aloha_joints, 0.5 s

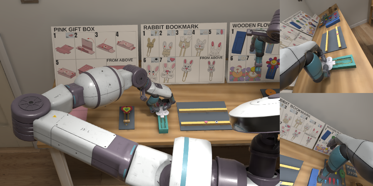R joints 137 38 -75 115 71 -97 73, 704 -51 293, 0 0 -100, 100 0 0, 119, tips 21 -14 152, 30 130 154, 6 130 155. L joints -17 102 43 122 107 -43 -26, 603 315 34, 0 0 -100, -53 85 0, 3, tips 24 -41 133, 27 -75 135, 9 -55 93. Torso joints 290. Base. Camera -373 231 1049, 72 13 -68, 17 -99 -1
[-0.289, 1.773, 0.746, 2.123, 1.864, -0.755, -0.457, 0.03, 0.024, -0.041, 0.133, 0.027, -0.075, 0.135, 0.009, -0.055, 0.093, 2.389, 0.670, -1.304, 2.007, 1.243, -1.693, 1.269, 1.00, 0.021, -0.014, 0.152, 0.030, 0.130, 0.154, 0.006, 0.130, 0.155, 0.290, 0.000, 0.000, 0.000]

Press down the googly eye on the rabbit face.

[-0.259, 1.833, 0.743, 2.192, 1.751, -0.711, -0.211, 0.04, 0.024, -0.041, 0.133, 0.026, -0.077, 0.136, 0.009, -0.054, 0.092, 2.388, 0.672, -1.304, 2.006, 1.243, -1.692, 1.268, 1.00, 0.021, -0.014, 0.152, 0.030, 0.130, 0.154, 0.006, 0.130, 0.155, 0.290, 0.000, 0.000, 0.000]
